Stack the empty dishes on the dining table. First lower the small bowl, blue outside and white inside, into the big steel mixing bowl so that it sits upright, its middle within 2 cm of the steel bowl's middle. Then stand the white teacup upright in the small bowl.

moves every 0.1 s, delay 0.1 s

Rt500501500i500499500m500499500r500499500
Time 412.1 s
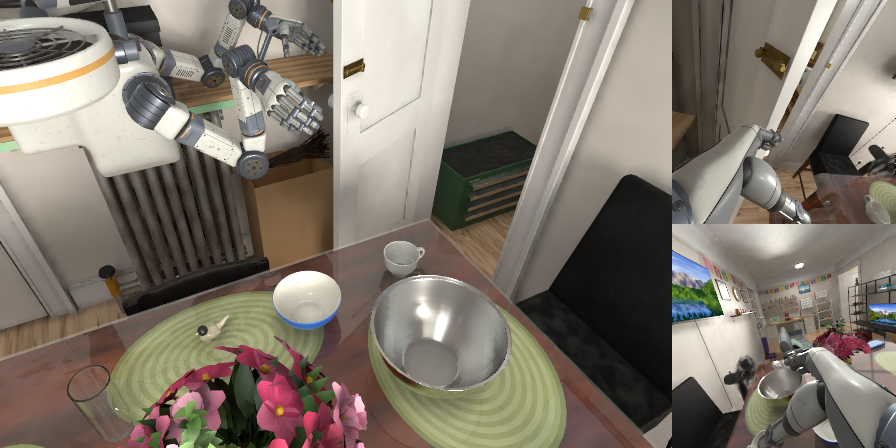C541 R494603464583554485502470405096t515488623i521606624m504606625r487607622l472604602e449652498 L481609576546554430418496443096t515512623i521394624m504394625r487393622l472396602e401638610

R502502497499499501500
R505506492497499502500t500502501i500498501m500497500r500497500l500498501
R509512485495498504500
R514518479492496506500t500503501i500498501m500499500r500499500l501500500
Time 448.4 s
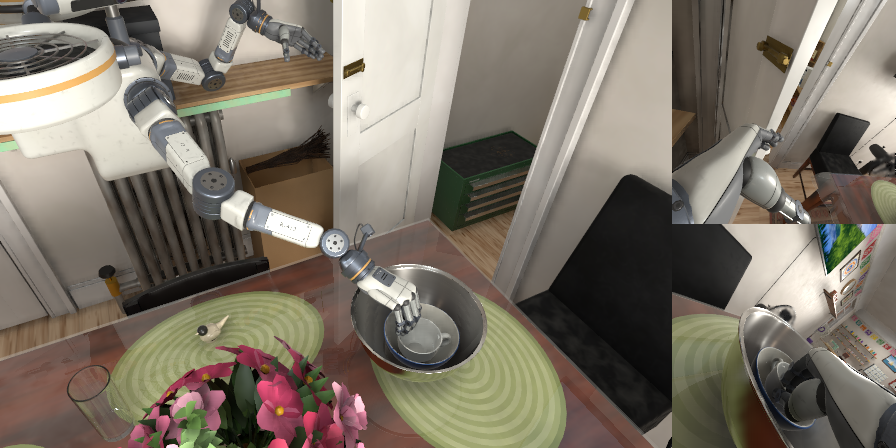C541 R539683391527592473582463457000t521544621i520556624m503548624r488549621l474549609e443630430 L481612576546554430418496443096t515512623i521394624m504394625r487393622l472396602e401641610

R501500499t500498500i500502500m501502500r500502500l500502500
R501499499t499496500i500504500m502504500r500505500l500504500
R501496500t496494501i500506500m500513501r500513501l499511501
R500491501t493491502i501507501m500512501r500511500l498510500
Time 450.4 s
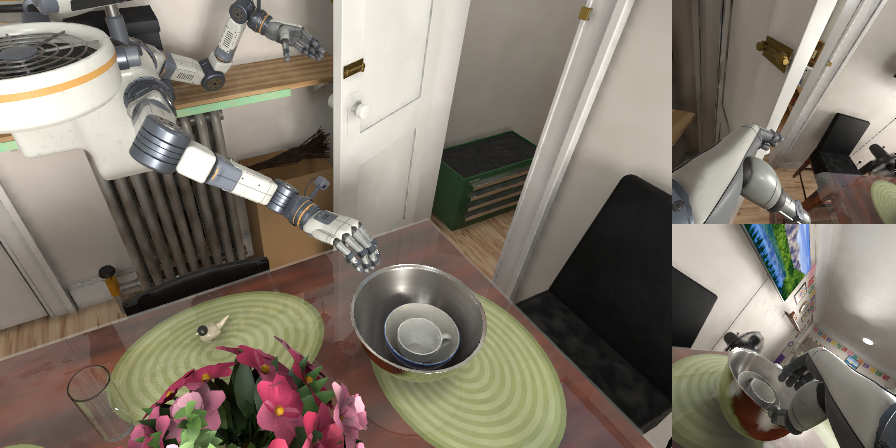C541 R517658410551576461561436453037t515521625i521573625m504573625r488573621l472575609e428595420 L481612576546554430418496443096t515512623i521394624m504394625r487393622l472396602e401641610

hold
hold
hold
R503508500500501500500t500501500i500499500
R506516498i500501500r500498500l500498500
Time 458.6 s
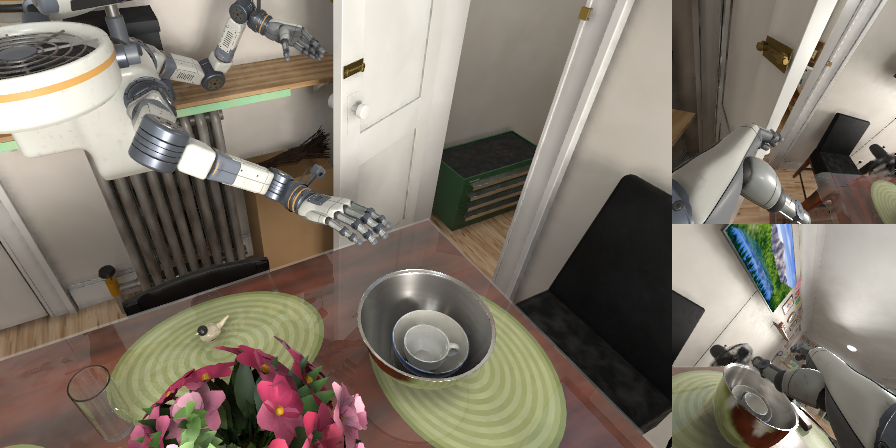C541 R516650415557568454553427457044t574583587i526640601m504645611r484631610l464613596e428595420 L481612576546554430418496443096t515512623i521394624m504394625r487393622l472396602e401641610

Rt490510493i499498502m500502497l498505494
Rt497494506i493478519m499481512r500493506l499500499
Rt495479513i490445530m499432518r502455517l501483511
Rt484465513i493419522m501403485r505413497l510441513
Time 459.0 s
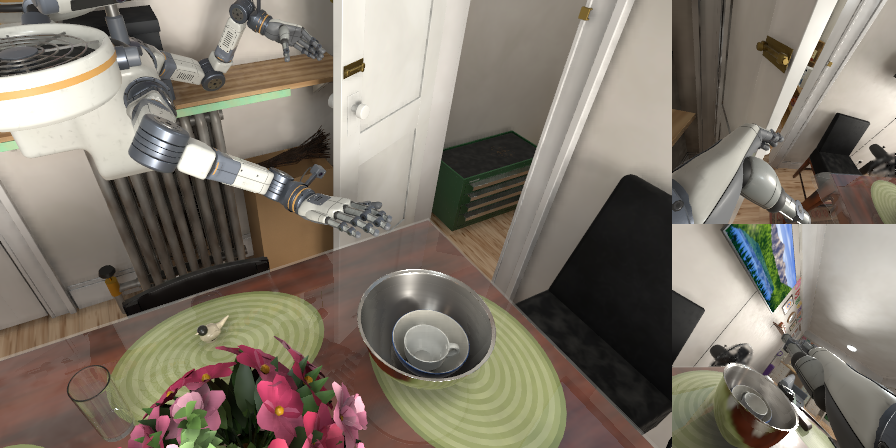C541 R516650414557568454553427457019t558599579i522629611m504636615r483633608l461620589e428595420 L481612576546554430418496443096t515512623i521394624m504394625r487393622l472396602e401641610

Rt472457503i498430507m503422458r506416459l516423483
Rt472462495i500460497m502464457r505452451l512443461
Rt480475496m501492480l510478464
Rt491489497i500495499m500498493l503497486
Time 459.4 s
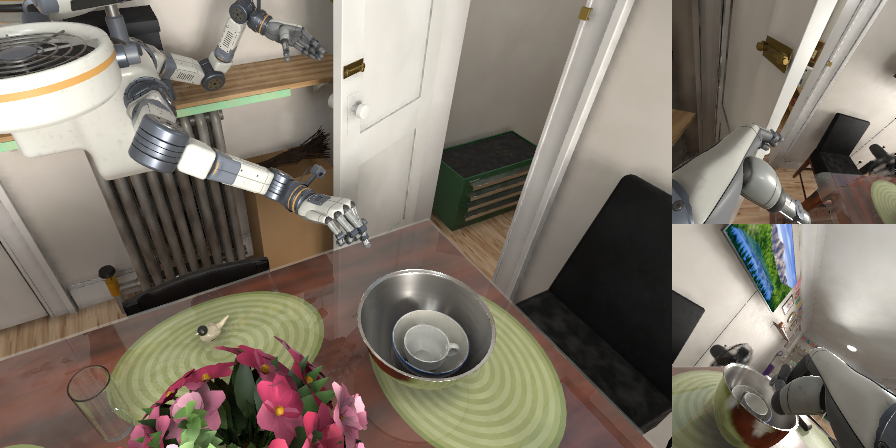C541 R516650414557568454553427457000t529551585i517551626m506544581r490540574l476539570e428595420 L481612576546554430418496443096t515512623i521394624m504394625r487393622l472396602e401641610

Ri500498499m500500495r500500494l501500494
R504501497501500502500t499499498i500498499
R511503490503500504500t499499498
R520506482506500507500t499500498
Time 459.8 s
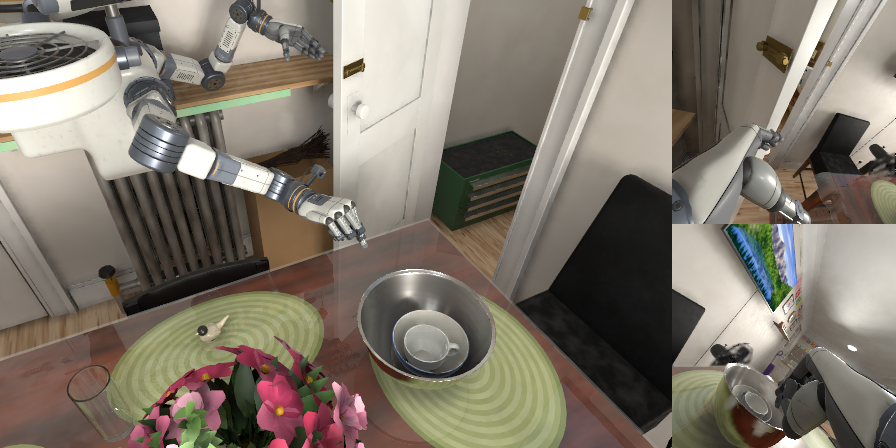C541 R517650413555570455555429456000t523544583i517547624m506544574r490540567l477539560e428595420 L481612576546554430418496443096t515512623i521394624m504394625r487393622l472396602e401641610

R529509475508500511500t499501498
R533510472510499512500i500502501
R533510472510499512500t499501499i500502501
R531511473508500511500t499501499
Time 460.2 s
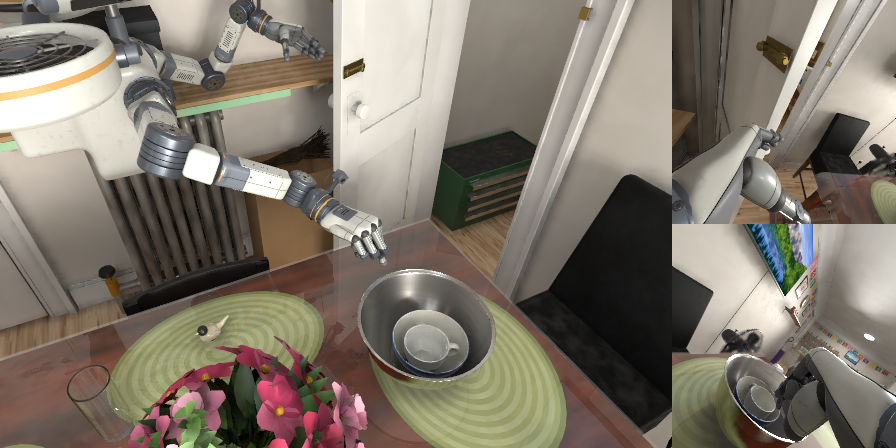C541 R529655403543583466565445448000t522544581i518546624m506544574r490540566l478539560e432603420 L481612576546554430418496443096t515512623i521394624m504394625r487393622l472396602e401641610

R526517477507500509500
R521523481506500508500
R517528485505500507500
R513530489504501505500
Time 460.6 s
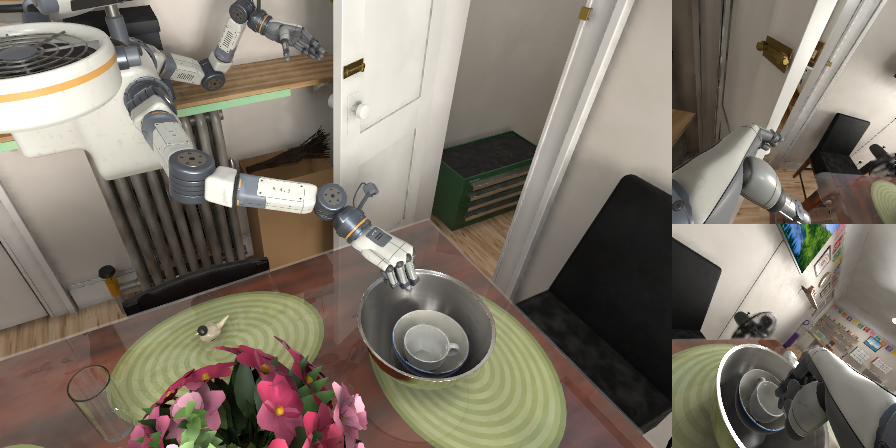C541 R539664394530592476572461442000t521544580i518548625m506544574r490540566l478539560e441621426 L481612576546554430418496443096t515512623i521394624m504394625r487393622l472396602e401641610

R509524493503501504500
R506516495
R503507498500500501500
hold
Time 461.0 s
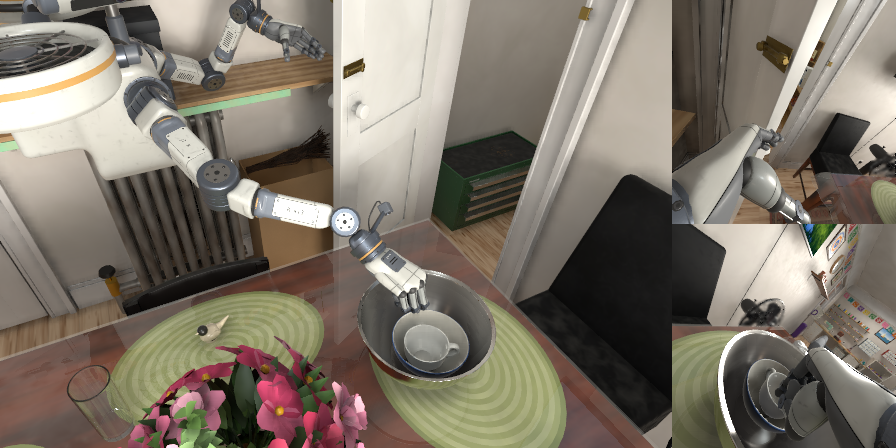C541 R543673391525595480574467441000t521544580i518548625m506544574r490540566l478539560e447626433 L481612576546554430418496443096t515512623i521394624m504394625r487393622l472396602e401641610

R500500500500500500500
hold
hold
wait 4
R500506500500497500500
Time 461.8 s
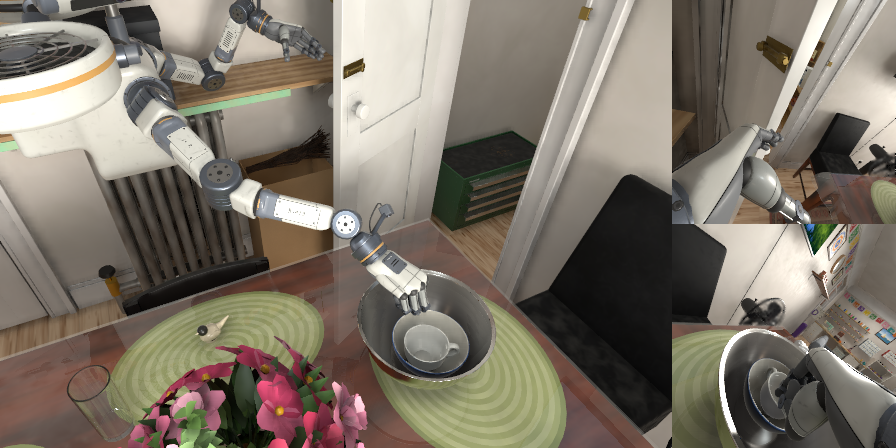C541 R543673391525595479574468441000t521544580i518548625m506544574r490540566l478539560e447626433 L481612576546554430418496443096t515512623i521394624m504394625r487393622l472396602e401641610

R500512500500493500500
R499516500500491500500
R499517501500491500500
R499514502500493500500
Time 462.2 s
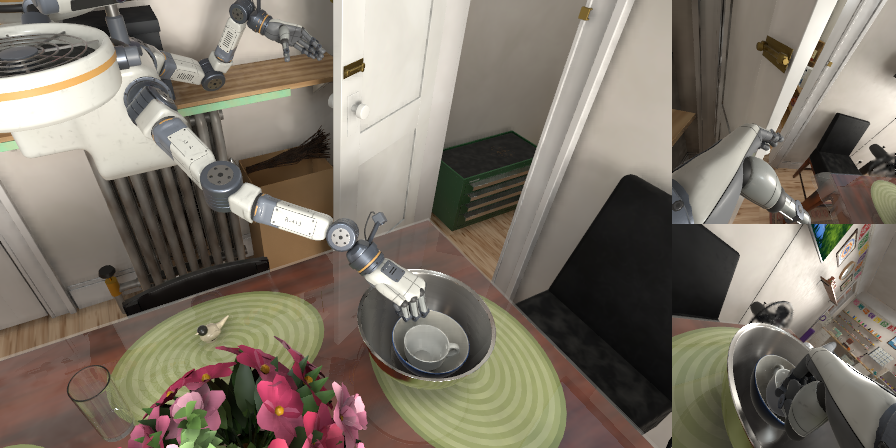C541 R542679391527595483580468450000t521544580i518548625m506544574r490540566l478539560e447628434 L481612576546554430418496443096t515512623i521394624m504394625r487393622l472396602e401641610

R499510503500496500500
R498506503501497501500
R497503504502498502500
R497500504502499504500
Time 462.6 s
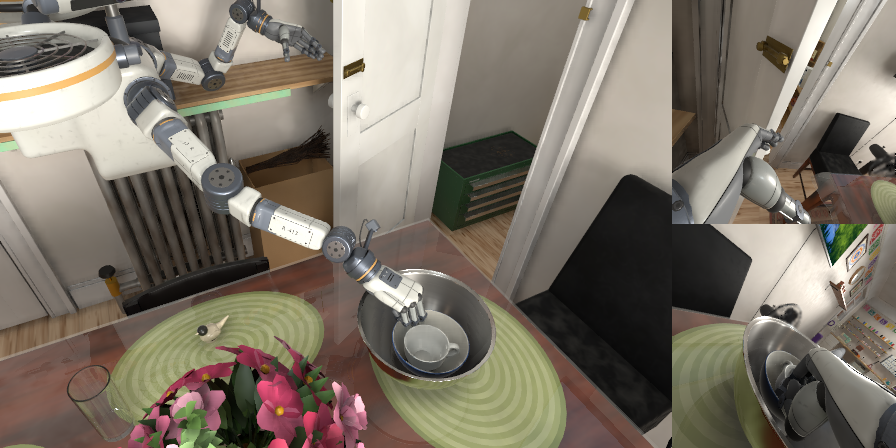C541 R542683393527595486583470454000t521544580i518548625m506544574r490540566l478539560e447629434 L481612576546554430418496443096t515512623i521394624m504394625r487393622l472396602e401641610

R497499504502500505500
R498499503502500504500
R498500503502500503500
hold
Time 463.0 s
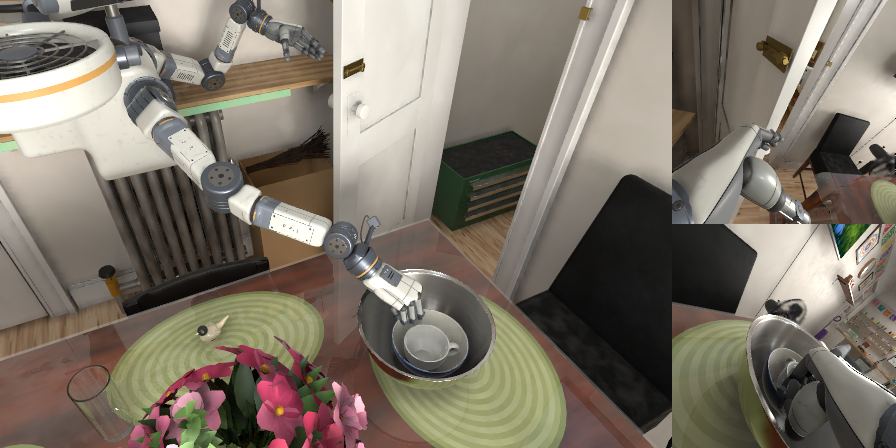C541 R540682395521597489585476453000t521544580i517549625m506544574r490540566l478539560e447628434 L481612576546554430418496443096t515512623i521394624m504394625r487393622l472396602e401641610

Ri500498499
hold
hold
R498499501i500498499
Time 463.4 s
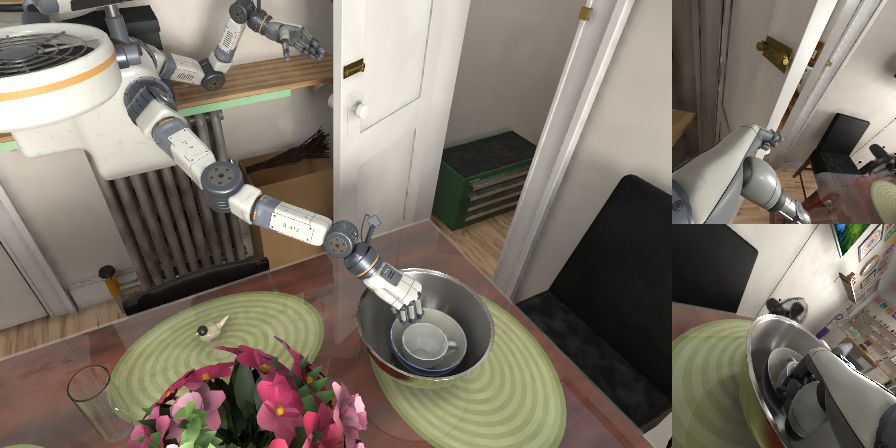C541 R540682395521597489585477453000t521544580i517548624m506544574r490540566l478539560e447628434 L481612576546554430418496443096t515512623i521394624m504394625r487393622l472396602e401641610

R497499502i500499500
R499497501i500498500
R501493499
R503487498500500499500i500498499
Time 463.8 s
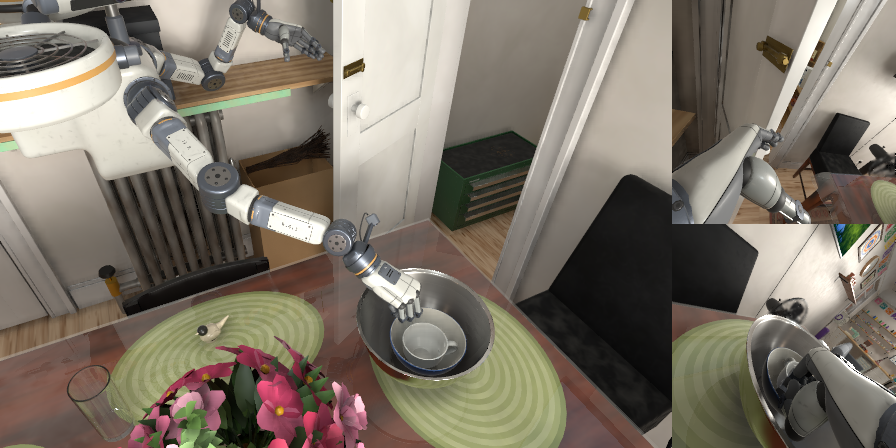C541 R540681395521597489585477453000t521544580i517547624m506544574r490540566l478539560e446627432 L481612576546554430418496443096t515512623i521394624m504394625r487393622l472396602e401641610

R502480498498501497500i500501500
R500470499496502494500
R497465501495503491500i500500501
R491469506495503490500i500498500
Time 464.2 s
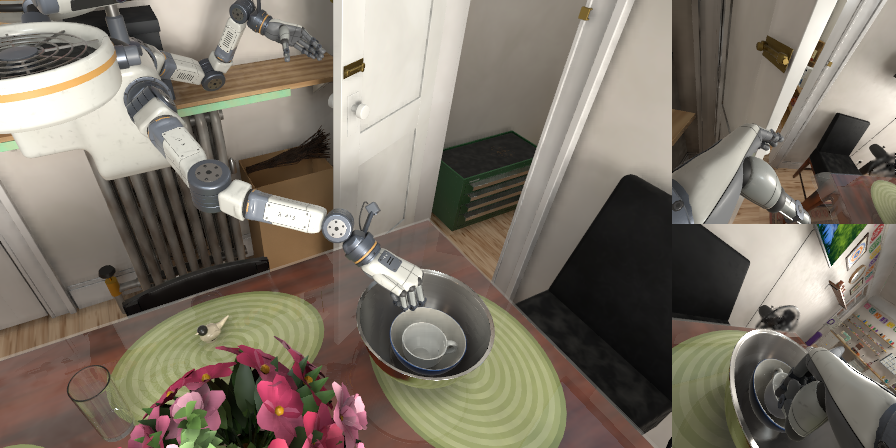C541 R540669394529594482581467452000t521544580i517548624m506544574r490540566l478539560e440621426 L481612576546554430418496443096t515512623i521394624m504394625r487393622l472396602e401641610

R487477511495502491500i500500501
R484482515495501491500
R480482517495501489500e485459493
R475482517494502488500
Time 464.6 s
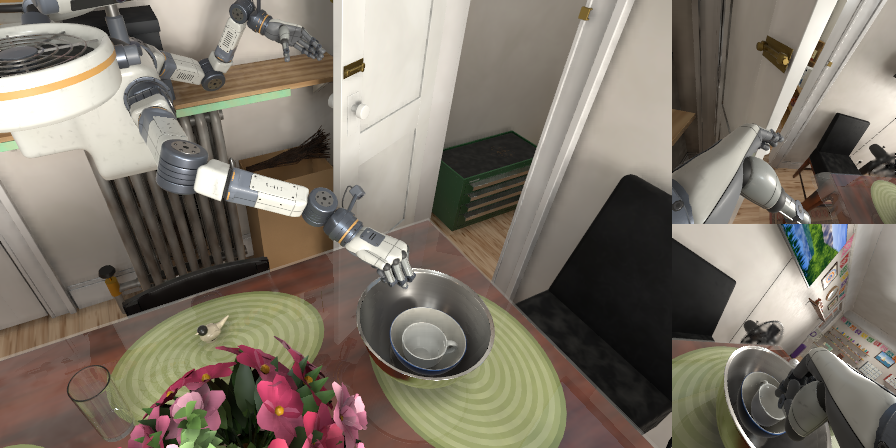C541 R533659399542587472574450455000t521544580i517547624m506544574r490540566l478539560e432603420 L481612576546554430418496443096t515512623i521394624m504394625r487393622l472396602e401641610

R470483519493503487500
R466486522493503487500
R469489520494502488500
R477492515495502491500
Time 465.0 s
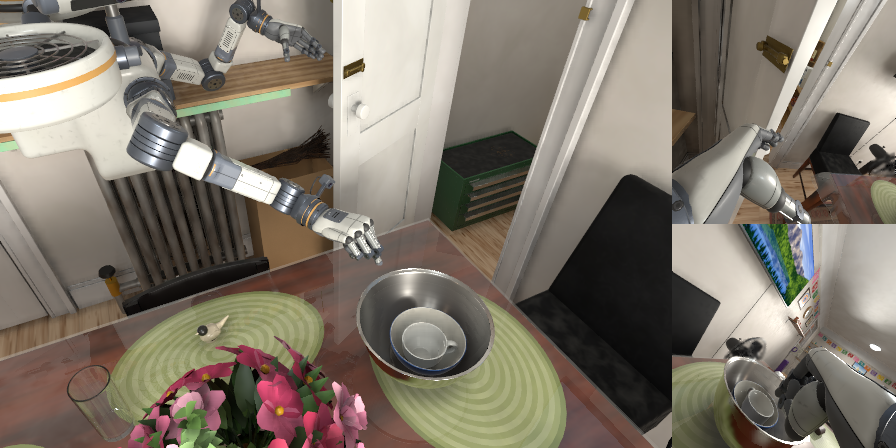C541 R520652407556573461561432459000t521544580i517547624m506544574r490540566l478539560e426593420 L481612576546554430418496443096t515512623i521394624m504394625r487393622l472396602e401641610

R487496509498501495500
hold
hold
hold
hold
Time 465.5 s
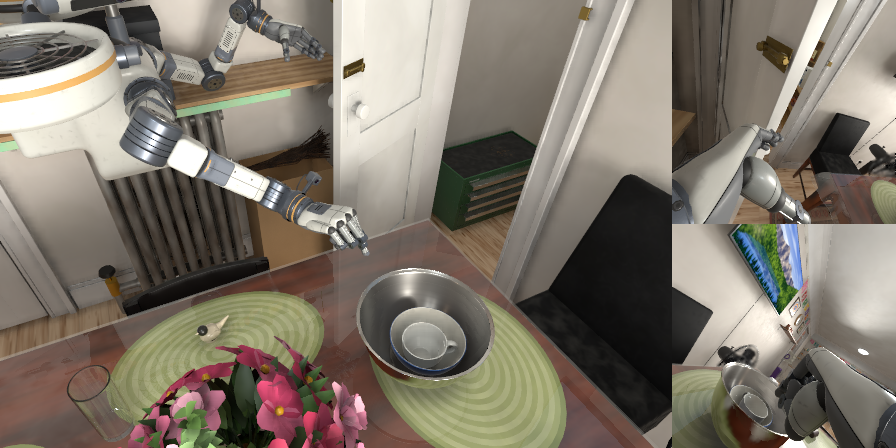C541 R517650409559570459557428460000t521544580i517547624m506544574r490540566l478539560e425592419 L481612576546554430418496443096t515512623i521394624m504394625r487393622l472396602e401641610

hold
Rt500500506i499508502m500500503
Rt498493527i498526505m499504520r500499511l501499503
Rt496470542i501545503m498525542r498510538l501499523
Rt495452535i502544500m498549544r497538553l497522545
Rt496452516i503530497m499556528r496564540l493556540
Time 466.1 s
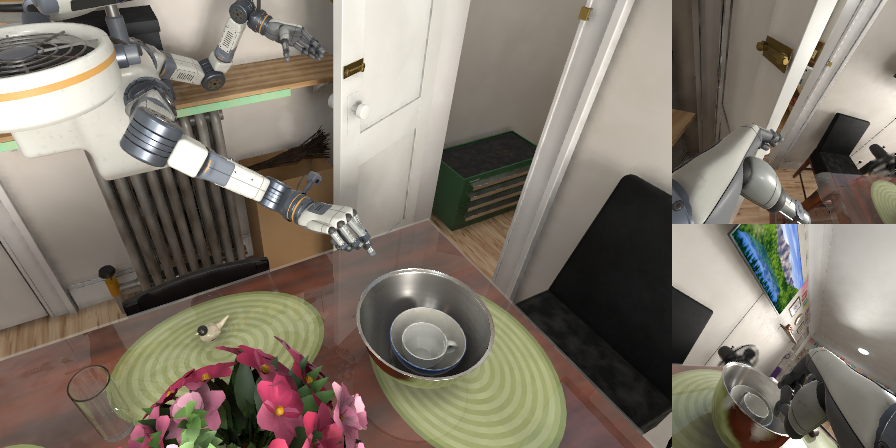C541 R517650409559570459557429460026t518528617i517581629m505556608r489542594l479536576e425592419 L481612576546554430418496443096t515512623i521394624m504394625r487393622l472396602e401641610

Rt498472501i503518496m500534508r499555516l493563516
Rt499488497m500518500r501525501l498541497
Rt500496499r501510498l500517494
hold
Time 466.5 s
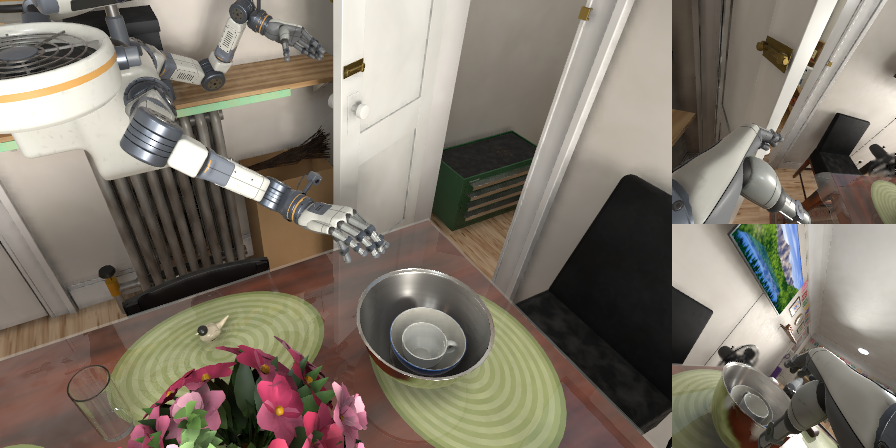C541 R517650409559570459557429460096t515489623i520604625m504604625r487602623l471601604e425592419 L481612576546554430418496443096t515512623i521394624m504394625r487393622l472396602e401641610

Rl500502499
Rr500502500
hold
hold
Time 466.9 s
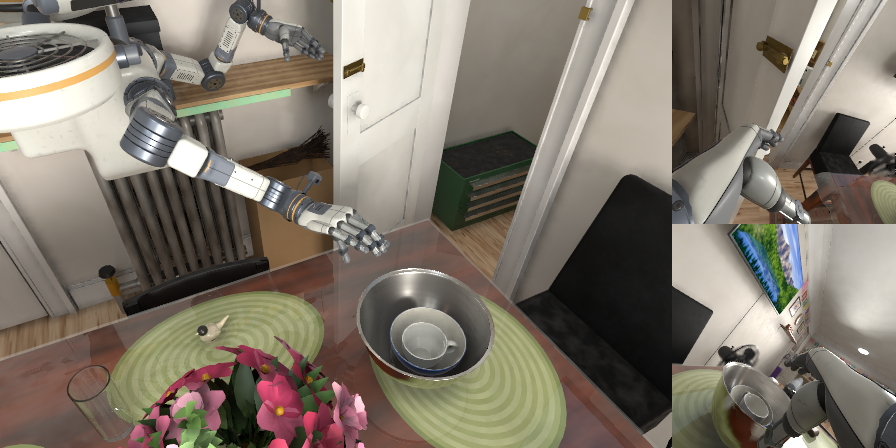C541 R517650409559570459557429460096t515488623i520604625m504606625r487607622l472604602e425592419 L481612576546554430418496443096t515512623i521394624m504394625r487393622l472396602e401641610

hold
hold
hold
hold
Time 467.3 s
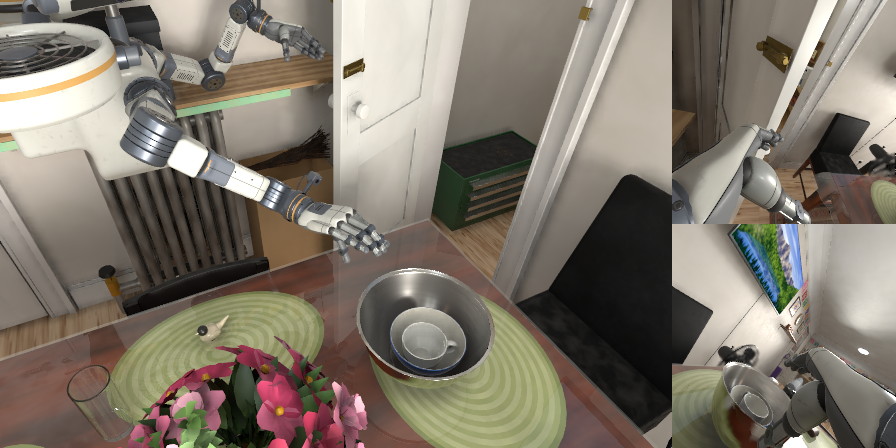C541 R517650409559570459557429460096t515488623i520604625m504606625r487607622l472604602e425592419 L481612576546554430418496443096t515512623i521394624m504394625r487393622l472396602e401641610

hold
hold
hold
hold
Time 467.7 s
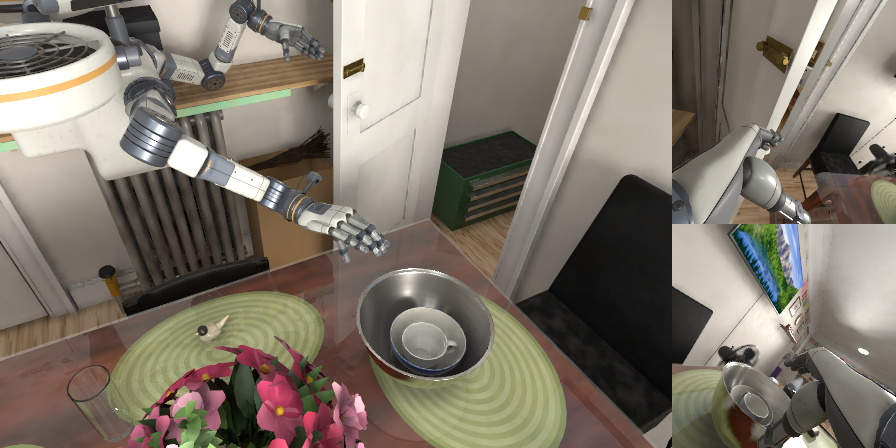C541 R517650409559570459557429460096t515488623i520604625m504606625r487607622l472604602e425592419 L481612576546554430418496443096t515512623i521394624m504394625r487393622l472396602e401641610

done
